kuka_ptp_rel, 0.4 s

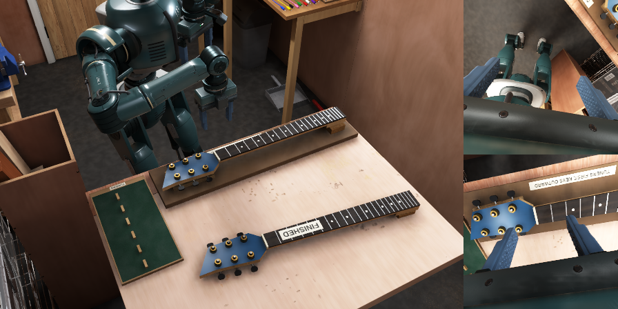R joints 99 43 -80 103 -80 103 89, 442 -176 1143, 1 1 -100, 46 89 1, 70. L joints 117 5 -74 99 -60 101 -79, 284 -52 1245, 0 0 -100, 0 -100 0, 110. Torso joints 461. Base. Camera 1033 -986 2036, -38 58 -72, 83 56 0

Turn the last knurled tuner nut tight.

END
